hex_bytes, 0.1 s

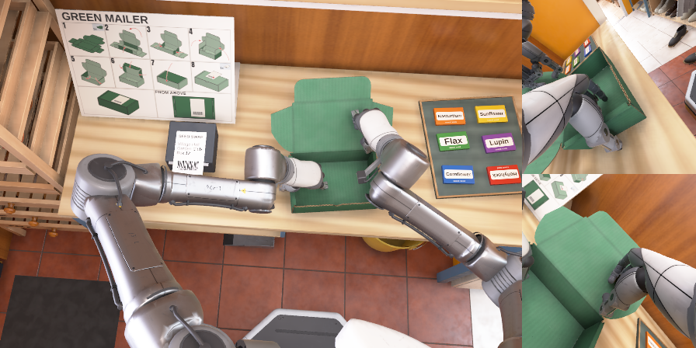R 239 1142 501, -1 97 24, -33 -23 92, 12, tips 16 31 123, 18 70 124, 7 47 80, -11 43 71. L 102 1228 387, -2 100 8, -100 -2 -9, 58, tips 10 0 134, 15 -102 135, 7 -47 80, -11 -43 71. Base. Camera 1246, 0 94 33, 100 1 0

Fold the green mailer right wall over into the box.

8187577337FC8147ADCB87F37CD8007F28427F78008008008008008007FD8057A880B8017E38318017F0800800800800800800800800800800800800800
